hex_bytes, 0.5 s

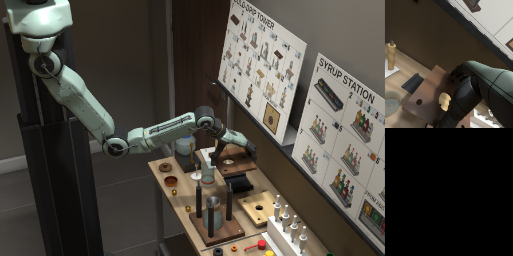R 147 1314 1834, 1 100 0, 95 -1 31, 115, tips 19 -26 140, 28 130 146, 5 129 149, -16 129 145. Base. Camera 1520, -1 54 84, 100 1 0

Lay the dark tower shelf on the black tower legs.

4333EA6997F6807764000800800800800800800800800800800800800800800800
